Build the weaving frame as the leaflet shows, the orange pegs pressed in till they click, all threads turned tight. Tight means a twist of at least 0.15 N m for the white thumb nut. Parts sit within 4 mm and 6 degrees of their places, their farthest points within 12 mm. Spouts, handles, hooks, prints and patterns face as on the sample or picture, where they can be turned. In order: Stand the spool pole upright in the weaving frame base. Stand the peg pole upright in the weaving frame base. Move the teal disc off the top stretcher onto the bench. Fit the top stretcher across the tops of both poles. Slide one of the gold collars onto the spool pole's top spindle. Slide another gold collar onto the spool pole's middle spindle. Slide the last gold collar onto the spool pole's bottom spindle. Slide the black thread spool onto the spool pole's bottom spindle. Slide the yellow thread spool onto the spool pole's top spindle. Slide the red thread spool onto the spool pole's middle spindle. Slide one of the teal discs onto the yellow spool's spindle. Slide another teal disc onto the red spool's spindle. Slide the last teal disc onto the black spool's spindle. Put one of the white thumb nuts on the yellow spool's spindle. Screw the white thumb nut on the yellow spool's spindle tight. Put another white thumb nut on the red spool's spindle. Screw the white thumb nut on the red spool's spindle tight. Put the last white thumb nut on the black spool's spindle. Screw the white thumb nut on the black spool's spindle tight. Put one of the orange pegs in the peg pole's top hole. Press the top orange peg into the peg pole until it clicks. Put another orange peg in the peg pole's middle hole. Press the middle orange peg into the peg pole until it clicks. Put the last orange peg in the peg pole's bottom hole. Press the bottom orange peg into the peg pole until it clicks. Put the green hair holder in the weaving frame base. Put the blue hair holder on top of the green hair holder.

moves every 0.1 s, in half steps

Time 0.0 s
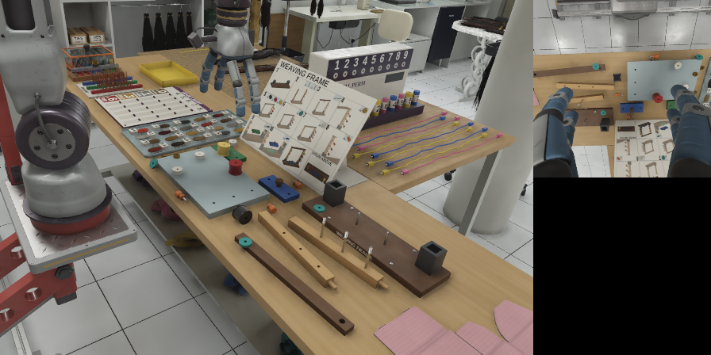C530 R486579467500600500441500581126t518426647i518574647m482574647r482426647e401486441

hold
B500496500
B500484500
B500468500
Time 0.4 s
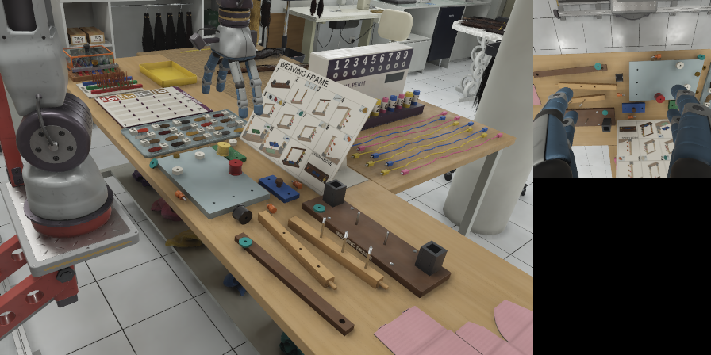C530 R489579463500600500441500581126t518426647i518574647m482574647r482426647e402486439

B500454499
B501446499
B501442499
B500443499
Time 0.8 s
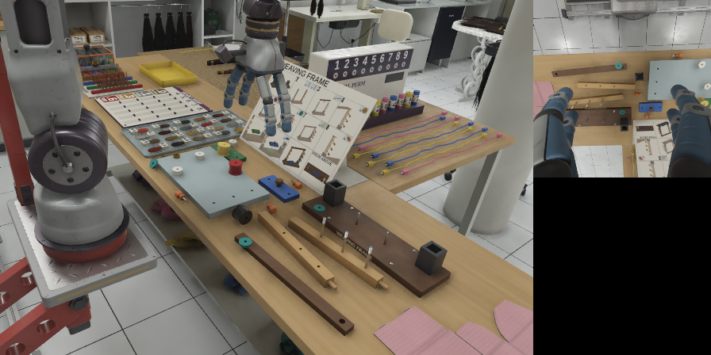C530 R503579444500600500441500581126t518426647i518574647m482574647r482426647e415486421

B500449499
B501460500
B501475500
B500490500
